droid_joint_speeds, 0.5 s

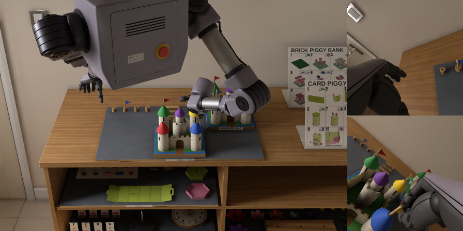R joints -50 15 118 -32 -42 63, 203 -382 199, 4 -9 -100, 86 -51 8, 0, tips 15 40 123, 21 53 125, 5 51 125, -12 43 56, -28 41 51. L joints 53 -23 8 136 33 -135, 615 -95 184, 0 0 -100, -100 0 0, 96, tips 15 12 123, 26 -105 124, 5 -106 125, -16 -106 122, -40 -102 103. Torso joints 709. Base. Camera -1240 593 1251, 74 -43 -52, -51 -86 -1

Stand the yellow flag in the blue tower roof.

[0.01, -0.01, -0.03, -0.01, 0.02, 0.00, 1.00, 0.001, -0.004, 0.003, 0.000, 0.000, 0.000, 0.000, 0.003, 0.003, 0.000, 0.000, 0.000, 0.000, 0.000, 0.000, 0.00, 0.00, 0.00, 0.00, 0.00, 0.00, 0.00, 0.000, 0.000, 0.000, 0.000, 0.000, 0.000, 0.000, 0.000, 0.000, 0.000, 0.000, 0.000, 0.000, 0.000, 0.000, 0.000, 0.000, 0.000, 0.000]
